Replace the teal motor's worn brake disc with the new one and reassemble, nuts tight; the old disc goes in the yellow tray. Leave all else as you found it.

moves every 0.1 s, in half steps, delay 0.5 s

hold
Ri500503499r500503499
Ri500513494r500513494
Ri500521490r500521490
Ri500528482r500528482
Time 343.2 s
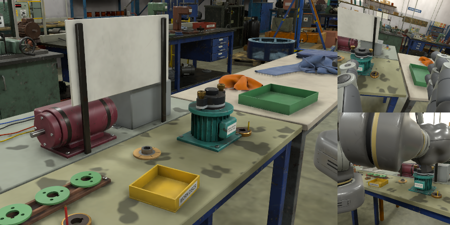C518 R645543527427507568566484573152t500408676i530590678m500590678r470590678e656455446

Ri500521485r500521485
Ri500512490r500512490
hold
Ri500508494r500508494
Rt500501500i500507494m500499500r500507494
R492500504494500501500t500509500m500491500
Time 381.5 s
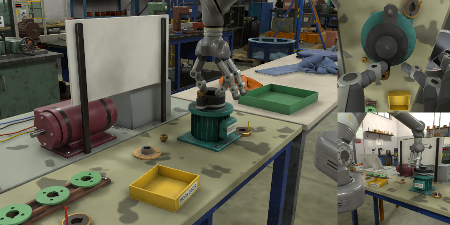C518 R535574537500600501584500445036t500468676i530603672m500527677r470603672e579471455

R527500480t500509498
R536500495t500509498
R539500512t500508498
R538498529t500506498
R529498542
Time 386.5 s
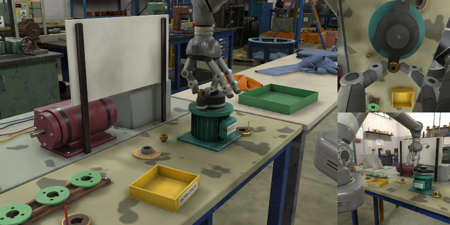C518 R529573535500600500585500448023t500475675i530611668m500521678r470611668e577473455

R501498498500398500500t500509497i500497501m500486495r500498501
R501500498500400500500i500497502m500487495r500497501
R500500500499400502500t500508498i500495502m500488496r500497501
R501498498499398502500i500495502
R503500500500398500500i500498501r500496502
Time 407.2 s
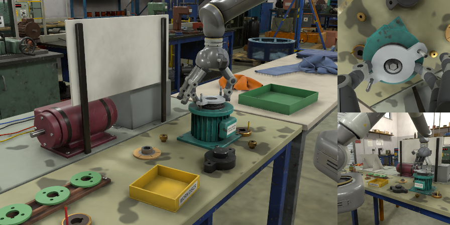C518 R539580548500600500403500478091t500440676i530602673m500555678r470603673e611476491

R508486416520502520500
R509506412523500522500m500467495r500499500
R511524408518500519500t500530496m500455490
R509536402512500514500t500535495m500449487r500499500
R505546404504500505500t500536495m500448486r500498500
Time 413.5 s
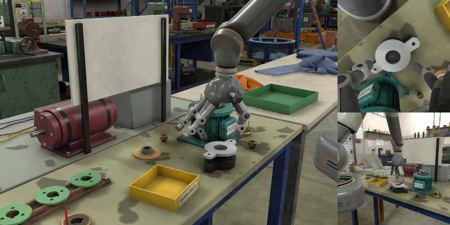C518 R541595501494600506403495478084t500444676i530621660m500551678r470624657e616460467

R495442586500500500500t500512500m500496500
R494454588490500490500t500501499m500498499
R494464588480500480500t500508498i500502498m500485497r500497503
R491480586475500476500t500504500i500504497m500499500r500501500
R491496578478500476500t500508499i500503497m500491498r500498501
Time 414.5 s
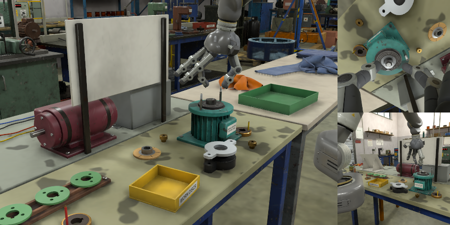C518 R540567543493600506403495477042t500463676i530623659m500528677r470624657e617467480

R500536497m500502500
R501518498
R500504500
hold
R500500500
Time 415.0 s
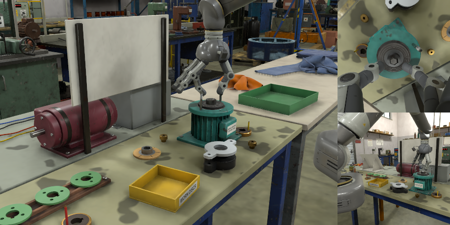C518 R539581548500600499402500478043t500466675i530624657m500532678r470624657e611477491

Rt500504500m500496500
R501502498m500495500
R500502497t500504500
Rt500504500m500495500
Rt500504500m500495500
Rt500504500
Rt500505499i500499501m500492498r500499501
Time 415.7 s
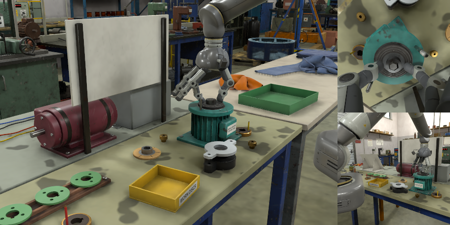C518 R539584548500600500402500478042t500467676i530624657m500531678r470624657e611477492

Rt500516494i500494505m500475490r500495505
R500500500t500526489i500493506m500462481r500493506
R500488500t500524490i500492506m500464483r500493506
R500472500t500524491i500492506m500465484r500492506
R500460500i500492506r500492506
R500454500t500523492i500492505r500492506
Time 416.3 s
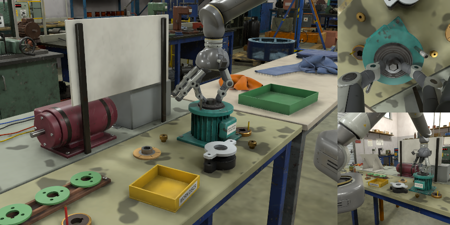C518 R539584548500600500402500478030t500471675i530622660m500525677r470623659e611477492

R500444500500498500500i500492505m500466485r500492505
R500432497500498500500i500492505r500492505
R493424480502494504500t500522492i500492505r500493504e516474472
R484426458506490509500i500492505m500467485r500493504
R476450432510486513500
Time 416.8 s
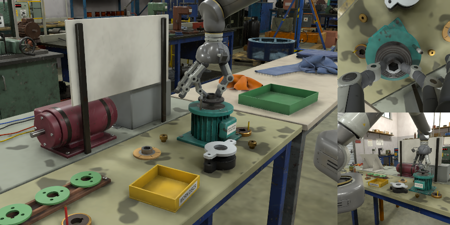C518 R539575548500600500402500478029t500472675i530610668m500524677r470611668e611475489

R467478410512482517500i500495502m500467486r500495502
R462504401516480519500
R462518401516478519500t500521492r500497501
R463528402515478516500i500498501m500468486r500496502
R462534404513476512500i500498501
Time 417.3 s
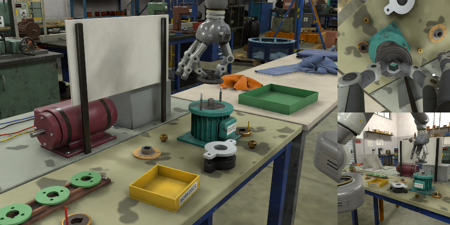C518 R534559537492599506405494469029t500472675i530599675m500524677r470601674e616466478

R463540407509476504500
R463542409507476500500
R462546411507476498500
R462546411506474495500
R462548414502474491500
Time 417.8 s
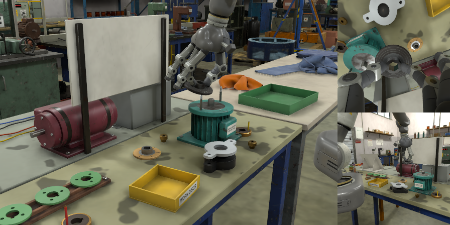C518 R524564513476596516414487450029t500472675i530596676m500525677r470596676e620457460

R463552417497476488500
R461554418495478484500
R461554418491478478500
R460556420490478477500
R462560424488480479500
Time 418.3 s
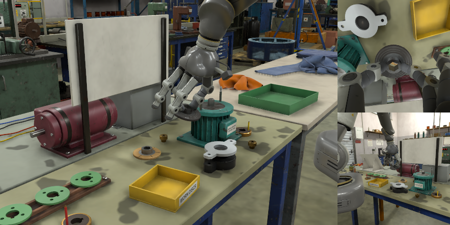C518 R512579486478596515430494429029t500472675i530595676m500525677r470595677e612458460

R467560428490484483500
R473556437491488488500
R481544456495492494500
R490532477498494499500
R497516490
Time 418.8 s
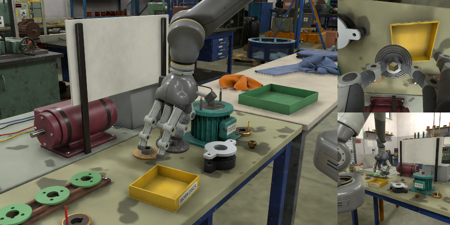C518 R502595464496600503445500417029t500472675i530595676m500525677r470595677e590471470

R500504497499500502500
hold
hold
R503508500
R506520499
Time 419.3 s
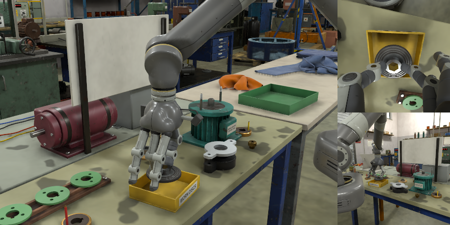C518 R498604455500600500450500413029t500472675i530595676m500525677r470595677e578480471

R507530500
R507534500500498500500e490516513
R508530499
R506522502
R503512500
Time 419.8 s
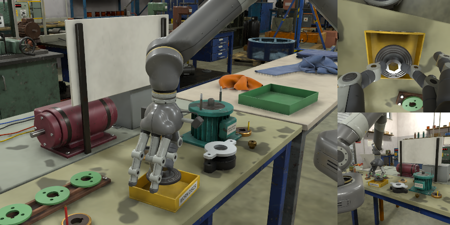C518 R499607455500600500450500414029t500472675i530595676m500525677r470595677e578480472

hold
hold
hold
R502500501
R502502501
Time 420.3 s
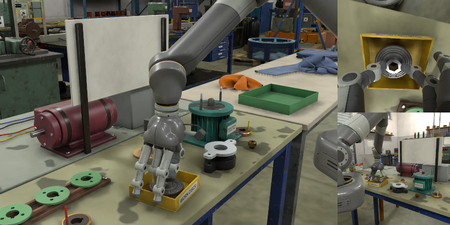C518 R500614455500600500451500413029t500472675i530595676m500525677r470595677e576483474

R500506500
R501510498
R500510500
R500510500
R500498500
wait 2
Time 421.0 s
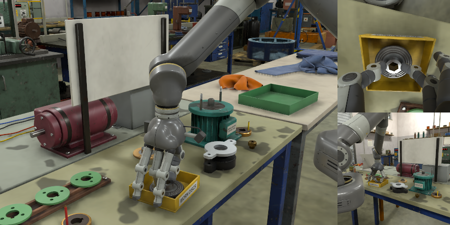C518 R500615455500600500450500413029t500472675i530595676m500525677r470595677e575484474

hold
hold
hold
Rt500511497m500482494
R500500500500498500500t500499500m500499500
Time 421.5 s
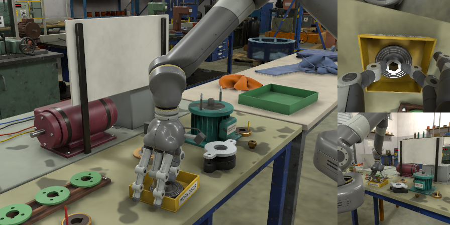C518 R500615455500600500450500413029t500472675i530595676m500525677r470595677e575484474

Rt500498500m500501500
R500498500t500497500m500502500
R502484501t500497500m500503500
R502468501t500497500m500504500
R502456501i500505497m500504500r500505497
R500452507502504501500t500498500i500516491m500504500r500517491
R491460528503510510500t500498500i500520489r500520488
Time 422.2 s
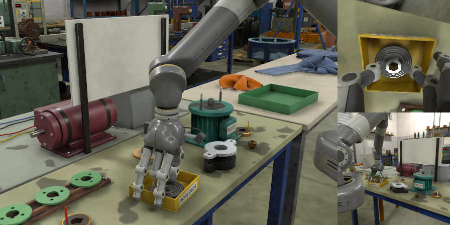C518 R500615455500600500451500413033t500470675i530595676m500526678r470595677e575484474

R488470549506514519500i500520488r500516490
R489482557508518526500i500515489m500501500r500514489
R488488559510520530500i500509492r500511491
R485494566508524533500r500509493
R482496577503528532500i500503497
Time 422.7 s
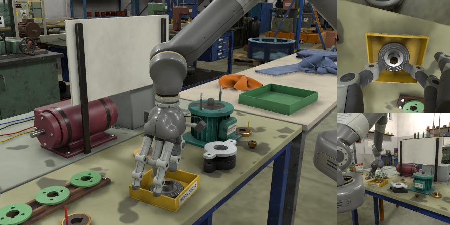C518 R499604458496600501448499414042t500466675i530608670m500532678r470608670e581478472

R479498587496534522500i500506495
R475500594490538510500
R471504596487538498500
R471506591484534485500
R473508580482528477500
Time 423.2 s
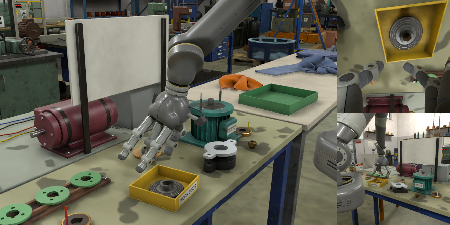C518 R496601474473596511434490425044t500466675i530618662m500533678r470624658e590471470

R475510569486522472500
R477516560486520472500
R479520557489518474500
R485522544495512484500
R492522524498508493500
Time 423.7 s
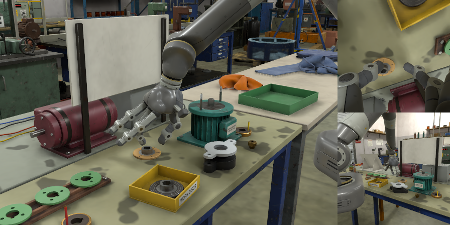C518 R488602501480598508412486455044t500465675i530624657m500533678r470625657e585483483

R499512512
hold
hold
hold
hold
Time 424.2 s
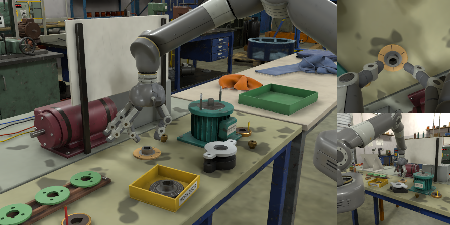C518 R484608514500600500405500469044t500465675i530624657m500533678r470624657e571501487

R500508500
R500518500
R500526500
R500530500
R502526501
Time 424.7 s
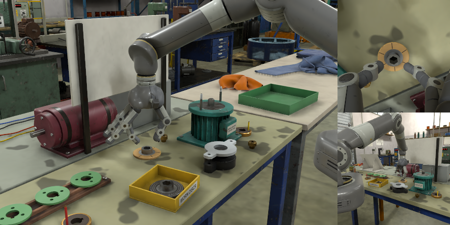C518 R484608514500600500405500470044t500465675i530624657m500533678r470624657e571501487

R502520501
hold
R500504500
hold
hold
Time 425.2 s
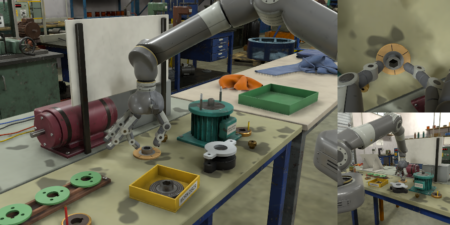C518 R484614514500600500405500469044t500465675i530624657m500533678r470624657e570504488

Rt500503500m500496500
hold
Rt500504500m500496500
Rm500496500
R500500500t500504500m500496500
Rm500496500
Rt500503500m500501500
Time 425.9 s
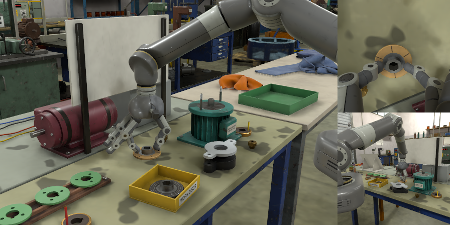C518 R484616514500600500405500469042t500466675i530624657m500531678r470624657e569505488

Rt500503499m500493498
Rt500515496i500497503m500475491r500495504
Rt500526490i500493506m500460481r500493506
R500498500t500529488i500491508m500457477r500493506
R502484501t500529488i500492507m500458479r500492506
R502462501t500526489i500492506m500461481r500492506e513482500
R506434502505502506500t500525490i500493505m500462482r500492506e528456496
R512414504510502513500t500524491i500494504m500464483r500492505
